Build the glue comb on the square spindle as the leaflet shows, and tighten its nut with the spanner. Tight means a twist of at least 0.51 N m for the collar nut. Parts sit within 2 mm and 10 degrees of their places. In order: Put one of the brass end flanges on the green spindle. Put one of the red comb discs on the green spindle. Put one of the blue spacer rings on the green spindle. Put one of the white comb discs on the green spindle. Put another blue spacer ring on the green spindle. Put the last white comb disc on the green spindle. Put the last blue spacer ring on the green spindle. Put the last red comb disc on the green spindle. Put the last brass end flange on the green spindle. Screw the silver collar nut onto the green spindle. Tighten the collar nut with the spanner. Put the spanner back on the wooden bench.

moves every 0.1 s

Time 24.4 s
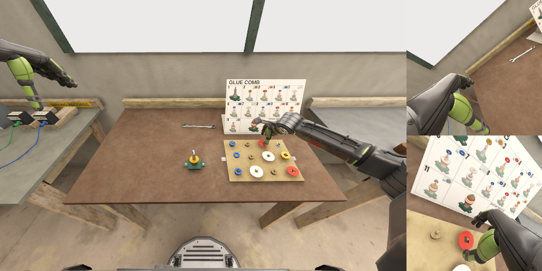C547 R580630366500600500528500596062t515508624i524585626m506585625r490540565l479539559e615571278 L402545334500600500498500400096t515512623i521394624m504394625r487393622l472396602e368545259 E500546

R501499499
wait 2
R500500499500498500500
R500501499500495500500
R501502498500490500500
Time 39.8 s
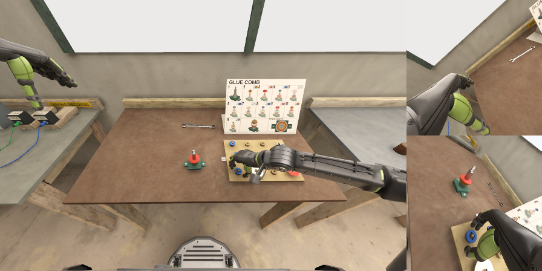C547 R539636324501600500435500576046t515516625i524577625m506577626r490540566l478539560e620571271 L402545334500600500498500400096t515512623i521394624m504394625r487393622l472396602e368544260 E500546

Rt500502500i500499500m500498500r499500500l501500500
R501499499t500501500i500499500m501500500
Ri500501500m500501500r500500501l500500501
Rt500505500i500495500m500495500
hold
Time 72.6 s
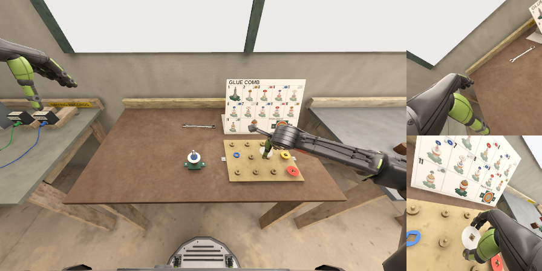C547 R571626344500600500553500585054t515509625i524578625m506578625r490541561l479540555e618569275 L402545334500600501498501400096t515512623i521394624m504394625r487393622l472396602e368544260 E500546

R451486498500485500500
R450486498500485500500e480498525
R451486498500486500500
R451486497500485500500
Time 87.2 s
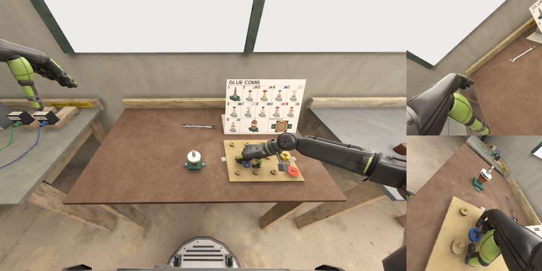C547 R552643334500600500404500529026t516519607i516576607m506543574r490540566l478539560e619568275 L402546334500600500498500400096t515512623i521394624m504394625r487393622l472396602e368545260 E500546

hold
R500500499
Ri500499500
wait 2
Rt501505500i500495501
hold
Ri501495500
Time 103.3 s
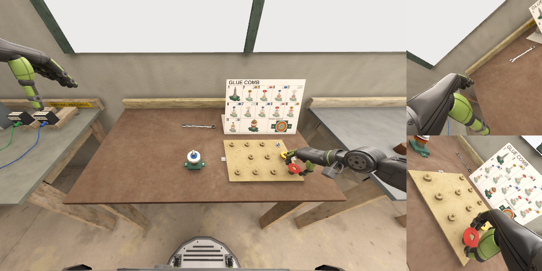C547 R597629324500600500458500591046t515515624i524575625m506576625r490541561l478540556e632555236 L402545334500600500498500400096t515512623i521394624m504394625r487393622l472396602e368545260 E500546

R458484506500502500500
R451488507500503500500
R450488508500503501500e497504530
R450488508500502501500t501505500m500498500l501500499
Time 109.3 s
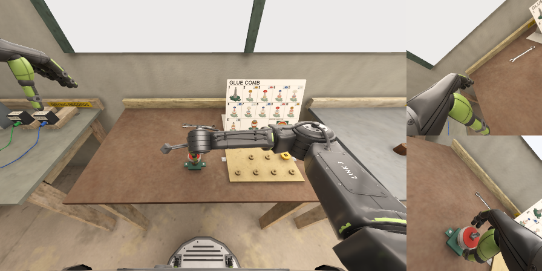C547 R490623338505600500481501598060t516509625i524584625m506584625r490540565l479540558e570569309 L402546334500600500498500400096t515512623i521394624m504394625r487393622l472396602e369545259 E500546

R501493499l500499501
R501487499
R503478499e503486502
R508470499e508482501
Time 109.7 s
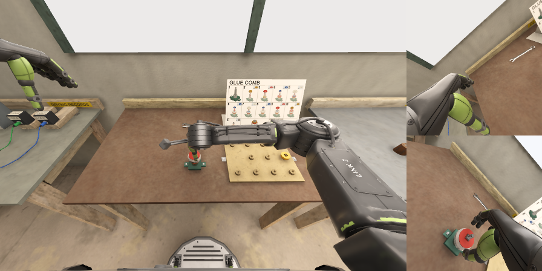C547 R491616338504600500481501598060t516509625i524584625m506584625r490540566l478539559e571566309 L402546334501600500498500400096t515512623i521394624m504394625r487393622l472396602e369545259 E500546

R524474501500499500500e523486496
R540485502e539491490
R550496503500499501500e546496484
R552501503500499501500e548499479
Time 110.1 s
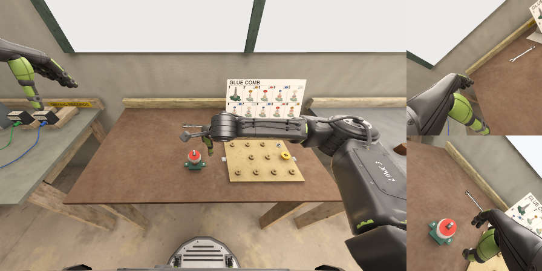C547 R508611339503600500480501598060t516509625i524584625m506584625r490540566l478539559e586561305 L402546334501600500498500400096t515512623i521394624m504394625r487393622l472396602e369544260 E500546

R553503504500499501500e546500475
R552504504500498500500e546501471
R553505503e543501468
R552504503500499500500e540498466
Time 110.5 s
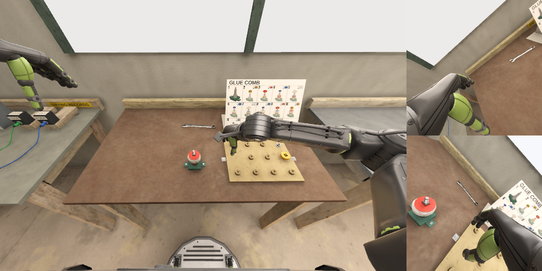C547 R531613341503600500478501597060t516509625i524584625m506584625r490540566l478539559e605561292 L402546334501600500498500400096t515512623i521394624m504394625r487393622l472396602e368545259 E500546

R553504504500499501500e536497464
R553504504500499501500e531497464
R553504503e529495463
R553504503500499500500
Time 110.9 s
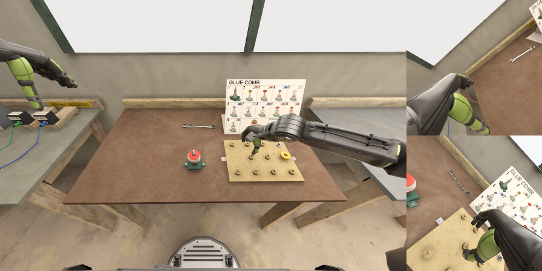C547 R553615342502600500476501597060t516509625i524584625m506584625r490540566l478539559e619559276 L402545334501600500498500400096t515512623i521394624m504394625r487393622l472396602e368544260 E500546

R553503504500498500500
R552504504
R553506504500499501500
R552508503
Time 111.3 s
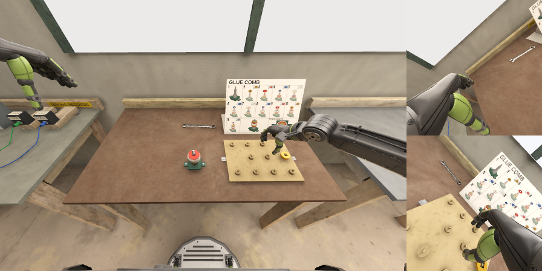C547 R576618344500600499474501597060t516509625i524584625m506584625r490540566l478539559e627558261 L402545334500600501498501400096t515512623i521394624m504394625r487393622l472396602e368544260 E500546

R551512503501499500500
R548515503501499500500
R542517502500499500500
R534517502500499500500
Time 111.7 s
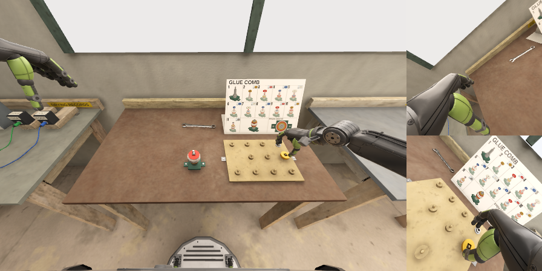C547 R595625345500600500473500596060t516509625i524584625m506584625r490540566l478539559e629559254 L402545334500600501498501400096t515512623i521394624m504394625r487393622l472396602e368544260 E500546

R523513501
R514507501
R506503500
R501500499
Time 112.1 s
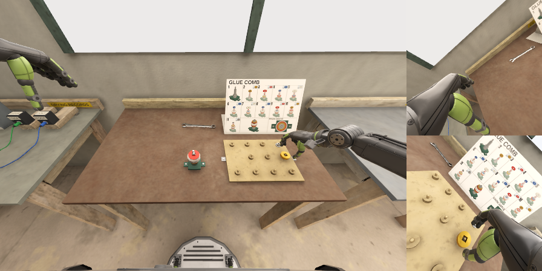C547 R601628346500600500472500596060t516509625i524584625m506584625r490540566l478539559e629559253 L402545334500600500498500400096t515512623i521394624m504394625r487393622l472396602e368544260 E500546

hold
hold
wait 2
R499499499
R498499499
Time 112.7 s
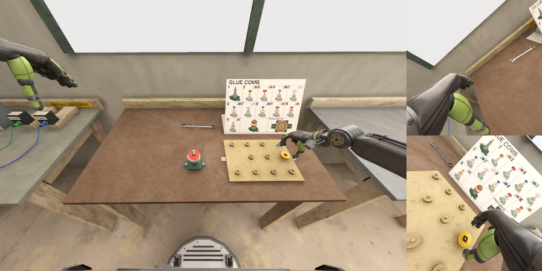C547 R600628345500600500472500596060t516509625i524584625m506584625r490540566l478539559e629559253 L402545334500600500498500400096t515512623i521394624m504394625r487393622l472396602e368544260 E500546

hold
hold
hold
R500500499500498500500t500502500i500499500m500499500
R500501498500495500500t500504500i499497500m500498500r500500498l501500499
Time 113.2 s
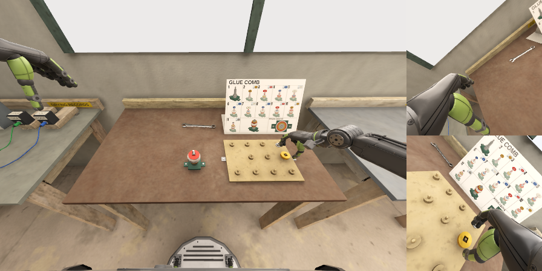C547 R600628345500600500471500596060t516509625i524584625m506584625r490540566l478539559e629560253 L402545334500600500498500400096t515512623i521394624m504394625r487393622l472396602e368544260 E500546

R499504497500492500500t500501500i500499500m500499500r499500500l500500501
R499507497500490500500t500504500i500497500m500497500r500500499l500500499
R499511497500489500500t499502500i500499500m500499500r500500501l500500501e499499504
R500512497501490500500t500504500i500498500m500498500r500501499l501500499e498502506
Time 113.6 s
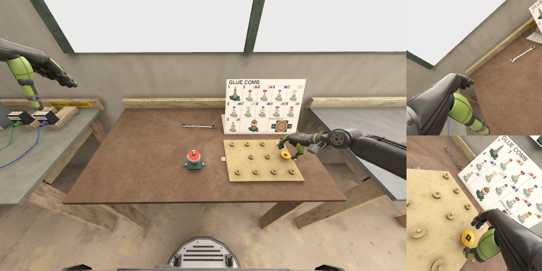C547 R600632344500600499458500591053t515513625i524581625m506581625r490540565l478539559e629560254 L402545334500600500498500400096t515512623i521394624m504394625r487393622l472396602e368544260 E500546

R500510498t500499500i500501500m501500500r500500501l500500501e499503502
R500509498m501500500l500500501
R500504499500500500500i500501500m500501500
Rm499500500
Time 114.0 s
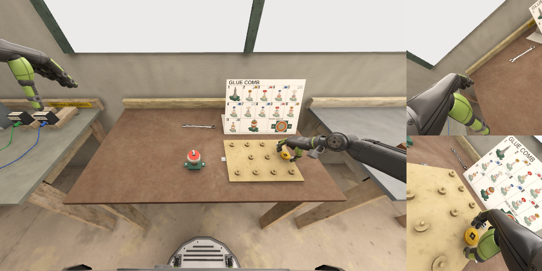C547 R600636344500600500454500589054t515513625i524581625m507581625r490540566l479539560e628561255 L402546334500600500498500400096t515512623i521394624m504394625r487393622l472396602e368545260 E500546

hold
hold
Rt500505500i500495500m500495500
hold
Ri500495500m500495500
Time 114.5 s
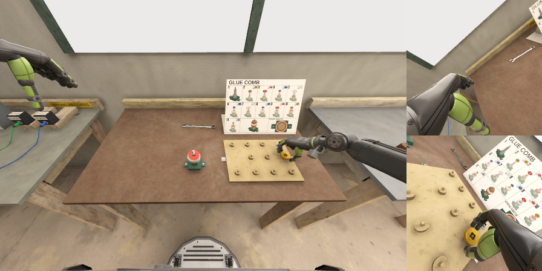C547 R600636344500600500454500589046t515517625i524577625m506577625r490540566l479539560e628561255 L402546334500600500498500400096t515512623i521394624m504394625r487393622l472396602e368545260 E500546

Rt500504500i500495500m500495500
Rt500504500i500495500m500495500
Rt500504500i500495500m500495500
Rt499501500i500495500m500498500
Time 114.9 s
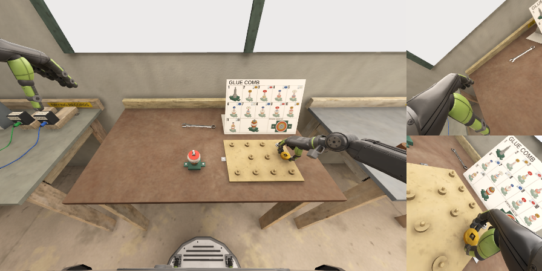C547 R600636344500600500454500589038t515519625i524572625m506572626r490540566l479539560e628561255 L402546334500600500498500400096t515512623i521394624m504394625r487393622l472396602e368545260 E500546

Rt500502500i500499500
Rt500508498i499499499m500498499r500500499l500500499
Rt501512497i499497499m500496498r500500497l501500497
R500496499t501513497i499495499m500495498
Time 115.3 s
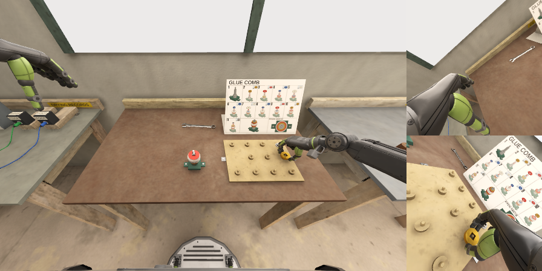C547 R600636344500600500454500589036t515521624i524572625m506573625r490540564l479539558e628561255 L402546334500600500498500400096t515512623i521394624m504394625r487393622l472396602e368545260 E500546

R500490499t501511498i500494499m500494498r500500497l501501497
R496481499r500500497
R488473499r500500497l500500498
R474473498500501500500i499494499r500500497l500500498
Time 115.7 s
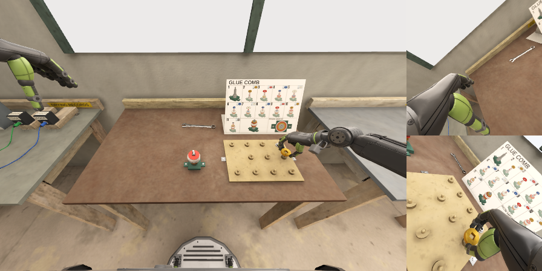C547 R596628344500600500454500589036t515521624i524572625m506572625r490540560l479540555e629560254 L402545334500600500498500400096t515512623i521394624m504394625r487393622l472396602e368545260 E500546

R458479497500503500500
R448485497500504500500r500501497l500501498
R446487497500504500500
R446488497499503500500e492499523
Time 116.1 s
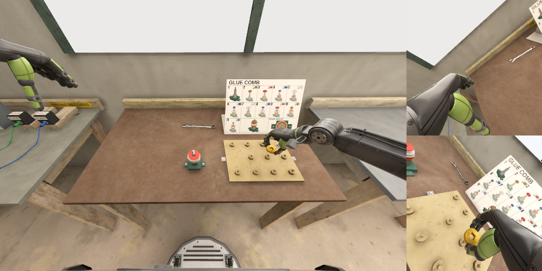C547 R575622344500600500459500591036t515521624i524572625m506572625r491541557l479541553e628559259 L402546334500600500498500400096t515512623i521394624m504394625r487393622l472396602e368545260 E500546

R446488497500503501500r499501499l500501498e488500528
R446488497500504501500e485502531
R446488496500504501500e481503534
R446487496500504500500r500502499e478503536
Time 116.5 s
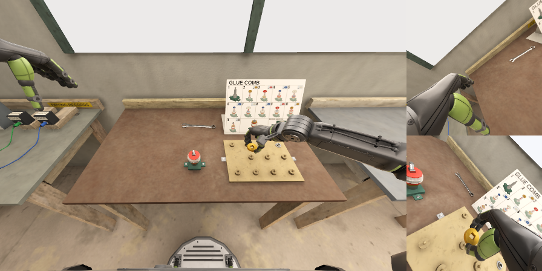C547 R551617343500600500464500593036t515521624i524572625m506572625r490542557l478542551e622560272 L402546334500600500498500400096t515512623i521394624m504394625r487393622l472396602e368545260 E500546

R446487496500503500500e474501538
R447488497500503501500e470500538
R447488497500504501500e464499539
R446488496500504500500
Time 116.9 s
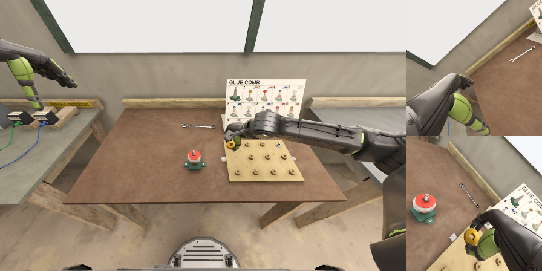C547 R528612343500600500469500595036t515521624i524572625m506572625r490543556l478542551e609560288 L402546334500600500498500400096t515512623i521394624m504394625r487393622l472396602e368545259 E500546

R447488497500503500500
R448487497500503501500
R448487496500504501500
R451490496500504500500e450495525
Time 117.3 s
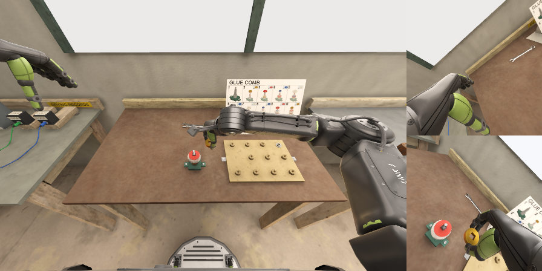C547 R504607342500600500474500597036t516521624i524572625m506572625r490543556l478542551e590560303 L402546334500600500498500400096t515512623i521394624m504394625r487393622l472396602e368545259 E500546

R456493497500503500500e456494519
R469498497
R485505498500501500500
R497508499
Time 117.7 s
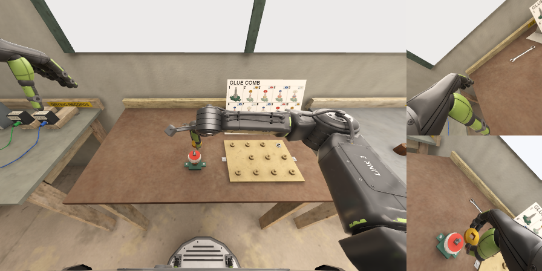C547 R493608342501600500477500597036t516521624i524572625m506572625r490543556l478542551e576559309 L402546334501600500498500400096t515512623i521394624m504394625r487393622l472396602e369545259 E500546

hold
hold
hold
hold
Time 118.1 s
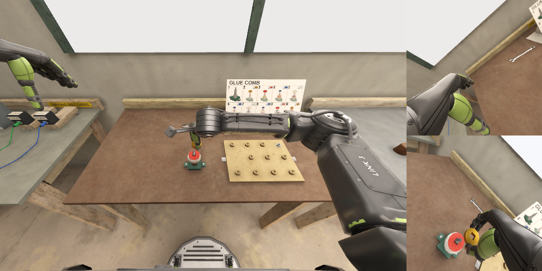C547 R493609342501600500477500597036t516521624i524572625m506572625r490543556l478542551e576560309 L402546334500600500498501400096t515512623i521394624m504394625r487393622l472396602e369545259 E500546

R498502495500500501500
R495505491
R494506489501500501500
R495506490
